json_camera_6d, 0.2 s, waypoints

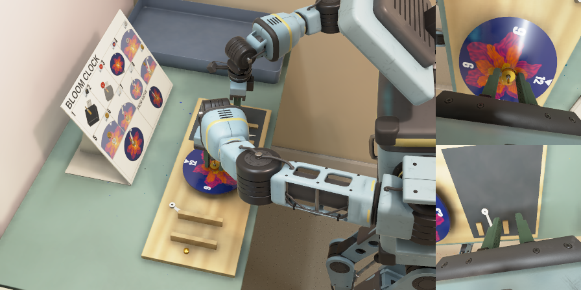R 60 -122 1658, -3 67 74, 7 -74 67, 29. L -9 55 1528, -3 67 74, -96 -21 16, 32. Base. Camera 2031, 3 -67 -74
{"right": {"position": [0.060, -0.122, 1.658], "rotation": [-0.997, -0.073, 0.031, 0.075, -0.738, 0.670], "gripper": 0.029}, "left": {"position": [-0.009, 0.055, 1.528], "rotation": [-0.264, 0.708, -0.655, -0.964, -0.212, 0.159], "gripper": 0.032}, "base": [0.000, 0.000, 0.000]}

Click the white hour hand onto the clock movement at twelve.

{"right": {"position": [0.060, -0.122, 1.658], "rotation": [-0.997, -0.073, 0.031, 0.075, -0.739, 0.670], "gripper": 0.029}, "left": {"position": [-0.010, 0.042, 1.512], "rotation": [-0.256, 0.710, -0.656, -0.966, -0.206, 0.153], "gripper": 0.032}, "base": [0.000, 0.000, 0.000]}
